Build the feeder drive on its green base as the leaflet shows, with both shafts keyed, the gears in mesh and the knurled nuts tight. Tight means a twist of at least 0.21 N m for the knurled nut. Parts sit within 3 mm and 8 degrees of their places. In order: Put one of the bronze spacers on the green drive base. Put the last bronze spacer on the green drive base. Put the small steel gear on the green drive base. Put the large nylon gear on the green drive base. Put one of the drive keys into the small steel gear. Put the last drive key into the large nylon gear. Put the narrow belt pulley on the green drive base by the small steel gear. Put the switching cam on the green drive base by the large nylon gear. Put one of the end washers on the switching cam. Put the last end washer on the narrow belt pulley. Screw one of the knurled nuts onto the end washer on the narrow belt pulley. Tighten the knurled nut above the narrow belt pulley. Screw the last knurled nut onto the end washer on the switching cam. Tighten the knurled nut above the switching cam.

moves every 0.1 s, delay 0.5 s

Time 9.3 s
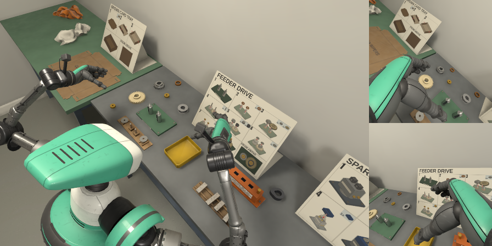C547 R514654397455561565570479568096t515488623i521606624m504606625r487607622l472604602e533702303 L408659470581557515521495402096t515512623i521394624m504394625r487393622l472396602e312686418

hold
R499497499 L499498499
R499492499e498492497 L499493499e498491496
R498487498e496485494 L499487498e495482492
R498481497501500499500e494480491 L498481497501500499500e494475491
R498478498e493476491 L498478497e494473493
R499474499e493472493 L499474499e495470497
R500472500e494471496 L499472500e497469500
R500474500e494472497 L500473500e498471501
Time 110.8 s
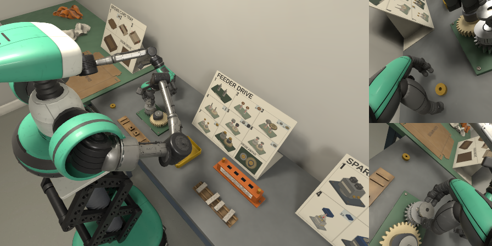C547 R453703481500600500436500577031t515521624i524567625m506567625r490543556l478541551e487671384 L470718517500600500423500564068t515495624i524412626m506412626r490460566l478461559e378665504

R500507503 L499513499t500495500i500506500m500503499
R500505501 L499514499t500491499i499504499m500504498r500500499
R500505500500500501500 L499513499t499500500i500503500m500503500r500500501
R500506500 L500510499t500501500i500501500m500501500r500500501
R500507500500500500500 L500505500t501488498i499508499m500506499r500500499l501500499
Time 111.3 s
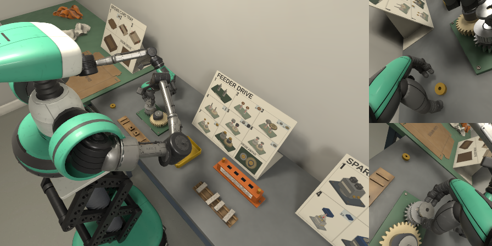C547 R453704481499600499436500577031t515521624i524567625m506567625r490543556l478541551e487671385 L470719517500600500423500564057t515489625i524417626m506418626r490460566l478461559e378665504

R500508500 L500502500t500498500i500502500m500502500r499500500l501500500
R500506500 Lt500493499i500504500m500504500r500500499
Lt499505501i500497501m500498501r500500501l500500501
Li500498500
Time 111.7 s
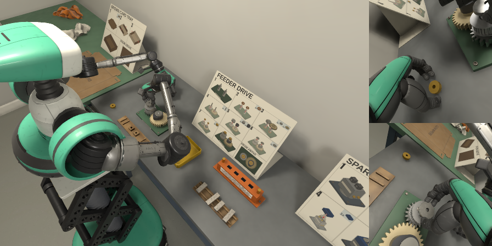C547 R453706482497600498436499577031t515521624i524567625m506567625r490543556l478541551e486672385 L470725517500600500423500564044t515483624i524424625m506424625r490460566l478461559e378667502

hold
Rt501512498i499493498m500496499 Lt500497500i500504500m500503500
Rt500504500i499498500m500499500 L500501500t500494500m500505500
R500501499t500499500i500501500m500501500 Li500505500m500505500
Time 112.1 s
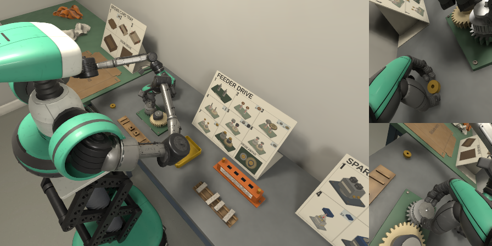C547 R453708482497600499436499577031t515521624i524567625m506567625r490543556l478541551e485673385 L470726517500600500423500564034t515477624i524428625m506427625r490460566l479461559e378668502

Rt500499500i500501500 Lt500495500i500505500m500505500
R500500500t500499500i500502500m500502500 Lt500496500i500505500m500505500
Rt500498500i500503500m500503500 L500500500t500496500i500505500m500505500
Rt500495500i500508500m500508500r500499501l500499501 Lt500501500i500501500m500505500
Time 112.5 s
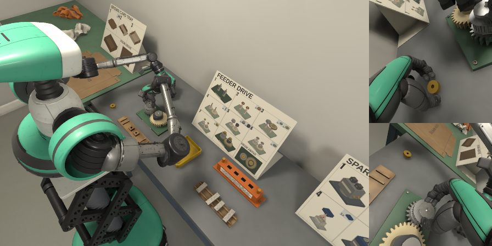C547 R453708482497600498436500577031t515521624i524567625m506567625r490543556l478541551e485673385 L470726517500600500423500564036t515479624i524428625m506427625r490460566l479461560e378668502

Rt500493500i500513500m500513500r500497503 Lt501494499i500503499m500502499
R500499500t500496500i500510500r500498506l501498505 Lt502483495i499508497m500506497r500500497l500500498
R500492500t500499500i500504500m500504500l501499504 Lt502478493i499510497m500508496
R501483499i500499500r500500503 Lr500500497l501500497
